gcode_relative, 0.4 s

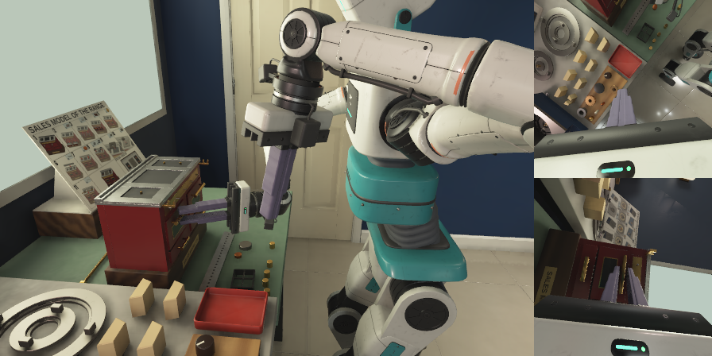R 542 144 183, 86 51 6, -7 0 100, 17. L 304 379 334, 20 0 -98, -69 -71 -14, 0. Base. Camera 249 871 592, 11 -92 -38, -99 -12 -1

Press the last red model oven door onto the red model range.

T1 G91 G1 X-12.8 Y-11.5 Z-4.9 A-0.2 B0.9 C-1.0 S17.0
